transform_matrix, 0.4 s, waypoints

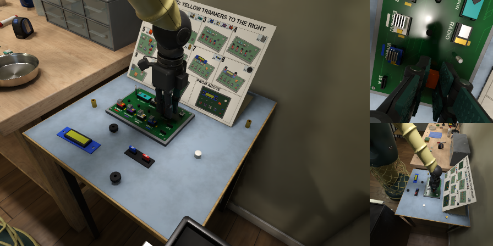R 791 -174 49, -1 1 -100, 96 30 0, 15. Base. Camera 474 -585 494, 50 52 -70, 77 -63 9
matrix: -0.296 0.955 -0.006 0.791 0.955 0.296 0.014 -0.174 0.015 -0.001 -1.000 0.049; gripper: 0.015
base: 0.000 0.000 0.000

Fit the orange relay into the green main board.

matrix: -0.297 0.955 -0.007 0.791 0.955 0.297 0.014 -0.175 0.015 -0.003 -1.000 0.040; gripper: 0.006
